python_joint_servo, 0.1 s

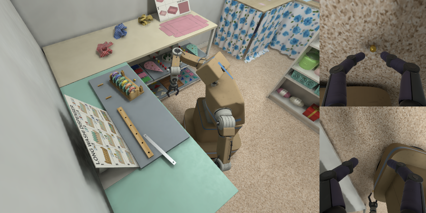R joints 119 38 -98 127 -84 2 -16, 384 -240 434, 0 0 -100, -97 -25 0, 57, tips 0 -37 146, 0 37 146. L joints 25 48 -70 77 -19 -30 -94, 190 377 50, 0 0 -100, 100 0 0, 30, tips 0 24 146, 0 -23 147. Torso joints 33. Base. Camera 567 839 1675, -3 -61 -80, -100 5 0
right.servo_j([2.077, 0.665, -1.704, 2.210, -1.462, 0.026, -0.286])
right.gripper.move(0.057)
right.move_thumb(0.000, -0.037, 0.146)
right.move_index(0.000, 0.037, 0.146)
left.servo_j([0.434, 0.831, -1.228, 1.343, -0.326, -0.528, -1.644])
left.gripper.move(0.030)
left.move_thumb(0.000, 0.024, 0.146)
left.move_index(0.000, -0.023, 0.147)
torso.move(0.033)
base.move(0.000, 0.000, 0.000)

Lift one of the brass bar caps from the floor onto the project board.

right.servo_j([2.076, 0.665, -1.704, 2.209, -1.462, 0.025, -0.286])
right.gripper.move(0.058)
left.servo_j([0.434, 0.817, -1.233, 1.317, -0.316, -0.519, -1.652])
left.gripper.move(0.031)
left.move_index(0.000, -0.024, 0.146)
